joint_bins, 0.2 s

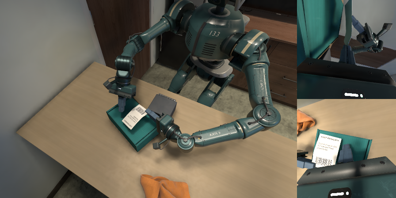R joints 74 9 -55 69 -126 81 23, 637 1 134, 43 31 -85, 45 -89 -9, 0. L joints 75 44 -89 73 -6 57 -10, 555 96 138, 6 -99 -10, 1 -10 100, 0. Torso joints 308. Base. Camera 780 377 734, -37 -46 -81, -77 64 -1

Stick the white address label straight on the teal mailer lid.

128 128 128 127 128 128 128 0 128 127 128 126 128 129 128 0 128 128 128 128
